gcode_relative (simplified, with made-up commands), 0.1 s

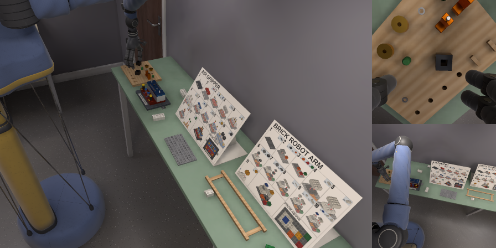R 731 57 90, -1 -1 -100, -91 -42 1, 91, tips 0 -63 177, 15 52 178, -15 49 177. Base. Camera -207 -1364 1004, 54 54 -65, 73 -69 4

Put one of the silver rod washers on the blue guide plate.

G91 G1 X1.0 Y5.0 Z-1.9 A0.0 B-0.2 C-0.1 S72.2
M100 (thumb) 0.0 3.0 0.0
M100 (index) 0.0 -3.7 -6.1
M100 (middle) 0.0 -4.5 -6.2
